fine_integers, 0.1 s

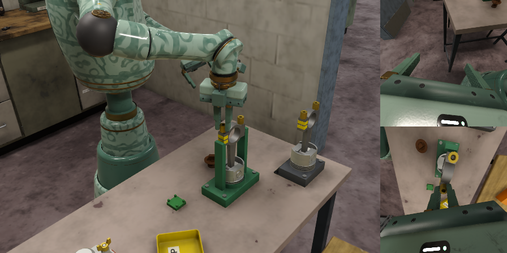R 351 -476 1032, -1 0 -100, 92 -40 -1, 16. L 345 169 875, 47 -67 -57, -87 -44 -20, 110. Base. Camera 256 -1341 1555, 1 86 -52, 100 -3 -4
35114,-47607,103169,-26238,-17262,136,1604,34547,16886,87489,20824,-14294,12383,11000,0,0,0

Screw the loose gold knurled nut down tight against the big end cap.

35129,-47595,103136,-26589,-16717,125,23,34544,16900,87488,20823,-14299,12388,11000,6,5,2
